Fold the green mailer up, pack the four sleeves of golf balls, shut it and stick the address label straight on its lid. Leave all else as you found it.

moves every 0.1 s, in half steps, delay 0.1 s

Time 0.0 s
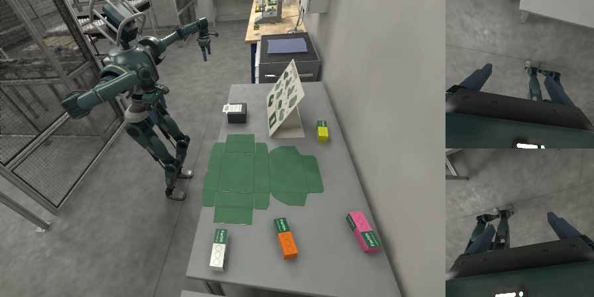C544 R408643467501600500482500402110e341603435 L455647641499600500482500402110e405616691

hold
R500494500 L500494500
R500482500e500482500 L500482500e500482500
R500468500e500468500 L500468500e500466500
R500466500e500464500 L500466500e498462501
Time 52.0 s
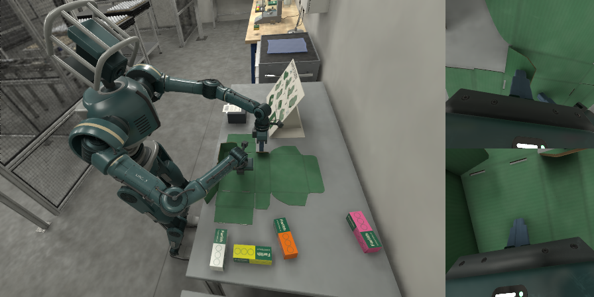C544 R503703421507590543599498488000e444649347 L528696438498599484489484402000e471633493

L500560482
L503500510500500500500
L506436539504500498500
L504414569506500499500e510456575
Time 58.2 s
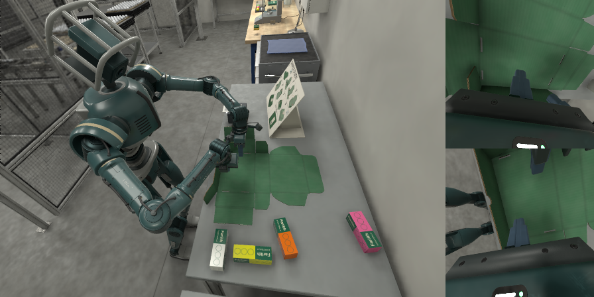C544 R481681404505594533599499487000e434638326 L502690425497598479489479403000e470635504

R396500464490498503500 L500584491
R399520462493500503500 L500562496
R416536465495500503500 L499544498
R440550467495500503500 L500532500
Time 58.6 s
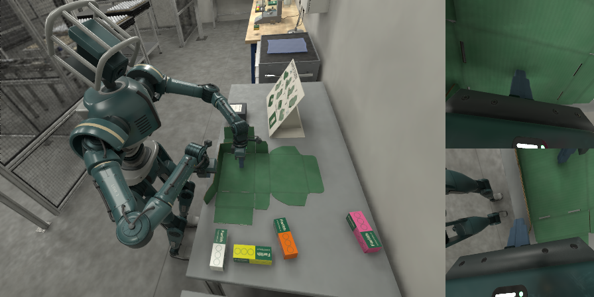C544 R461684397504596528599499487000e422637316 L502703424498598479489479403000e468641501

R466564467 L500524500
R487568469496500502500
R497546479
hold
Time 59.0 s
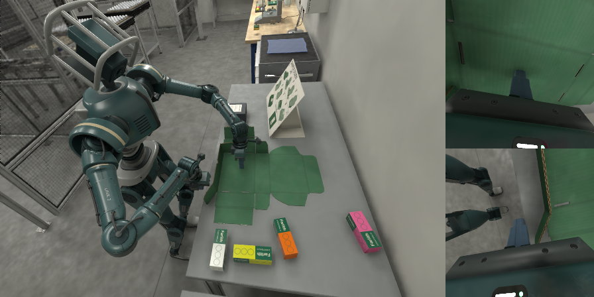C544 R456696391504597526599500487000e415639313 L502703424498598479489479403000e468641501

R504502498
hold
L500524500
hold
R504502500
R507502501
hold
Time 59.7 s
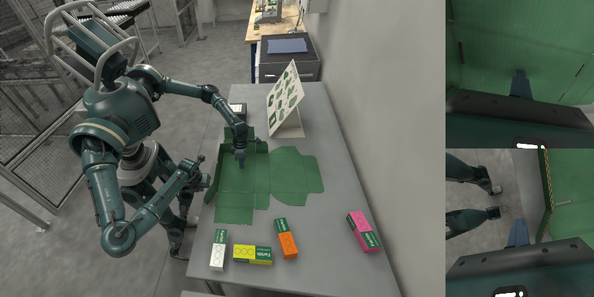C544 R456696391504597525599500487000e415639313 L502703424498598479489479403000e468641501

hold
R504502498
hold
R514502482
R537506449
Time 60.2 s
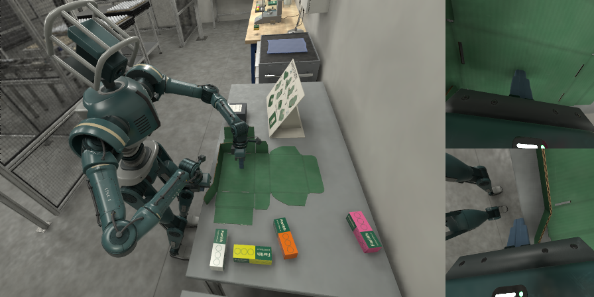C544 R457696390503597525599500487000e415639313 L502703424498598479489479403000e468641501

R557506430500498500500
R568504438
R575504462
R580504486
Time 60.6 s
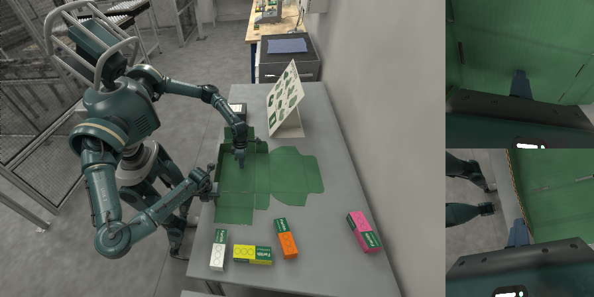C544 R472697377503597526599500488000e415636312 L502703424498598479489479403000e468641501

R580502510502500499500e552508530
R574502533506500499500e556510537
R563502552509500500500
R544502568511502499500
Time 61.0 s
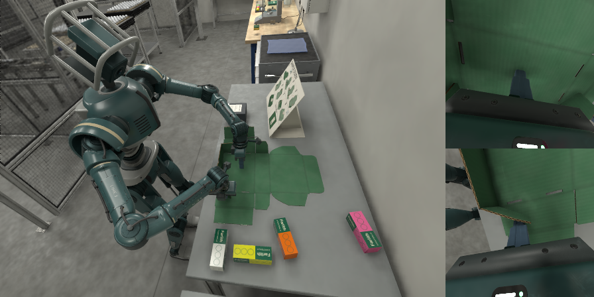C544 R485697384503596529599501489000e426639320 L502703424498598479489479403000e468641501

R523500575514502498500
R499502576514500498500
R481502567513500498500
R471502554513500498500
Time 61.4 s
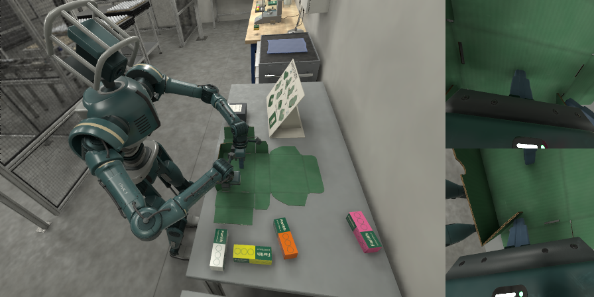C544 R486697399504592538599500488000e430643325 L502703424498598479489479403000e468641501

R468502535
R473502522504500500500
R493492499497508504500
R531466463487524511500
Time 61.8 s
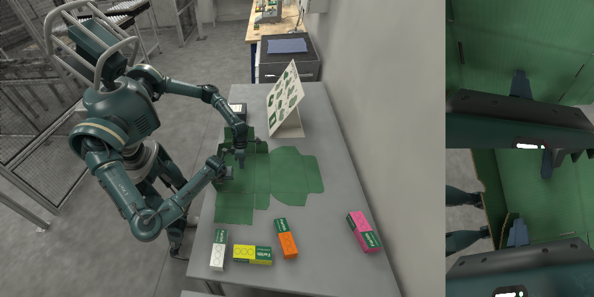C544 R480696404505591541599501486000e429645325 L502703424498598479489479403000e468641501

R553450439482540518500
R542452440483548519500
R525458446487552520500e509466491
R517462447488552517500
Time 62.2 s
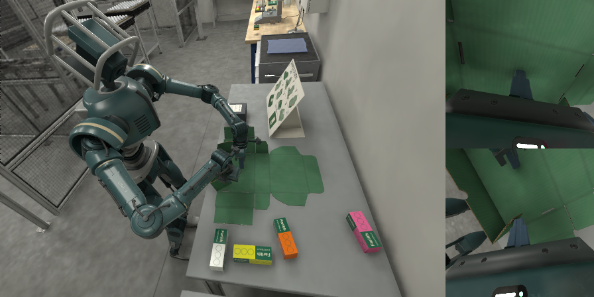C544 R489684391504596527586510449000e432637324 L502703424498598479489479403000e468641501

R523472447488552517500
R539490448487554515500
R553506450487554511500
R561514451488554508500
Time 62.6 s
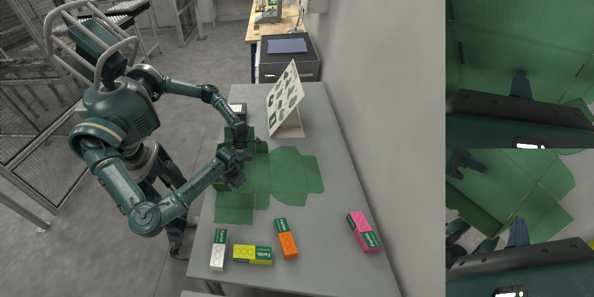C544 R495682381504598518562512422000e435634324 L502703424498598479489479403000e468641501

R564518449488554508500
R566518448489554510500
R564518449488554508500
R562520450488556508500
